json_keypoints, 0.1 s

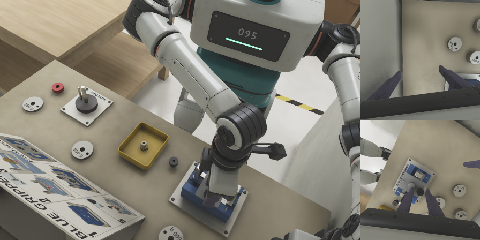R 518 42 96, 0 0 -100, 98 18 0, 39. L 626 241 99, 0 0 -100, 0 -100 0, 128. Camera 811 6 702, -60 -13 -79, -34 93 10
{"right": {"points": [518.0, 42.3, 216.0, 488.9, 37.0, 96.1, 546.9, 47.7, 96.0]}, "left": {"points": [625.9, 241.2, 218.8, 625.7, 167.1, 98.8, 625.7, 315.1, 98.8]}}

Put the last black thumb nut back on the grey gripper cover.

{"right": {"points": [518.0, 42.2, 234.0, 488.9, 37.0, 114.1, 546.9, 47.7, 114.0]}, "left": {"points": [625.8, 241.2, 218.9, 625.7, 167.2, 98.9, 625.6, 315.2, 98.9]}}
